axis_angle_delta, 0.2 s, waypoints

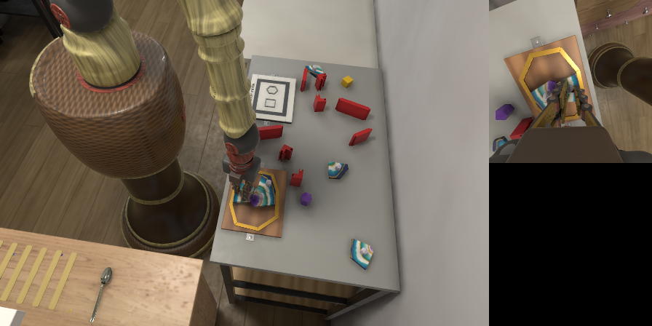R 389 -246 906, 0 0 -100, -92 39 0, 15. Base. Camera 398 -677 1792, 0 51 -86, 100 1 0

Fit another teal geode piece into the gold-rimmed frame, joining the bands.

position: 0.0 0.0 -0.4; gripper: 0.0
base: 0.0 0.0 0.0
